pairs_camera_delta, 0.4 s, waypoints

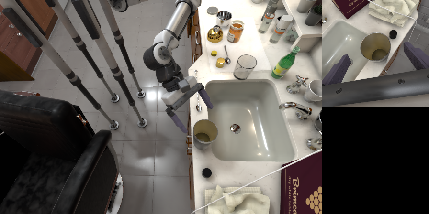R 115 32 559, 56 78 30, -74 63 -26, 110. Camera 1565, -9 -47 -88

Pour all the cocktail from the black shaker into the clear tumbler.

position x=+4 y=+5 z=+3 rotation rx=+0.0 ry=+0.1 rz=+0.0
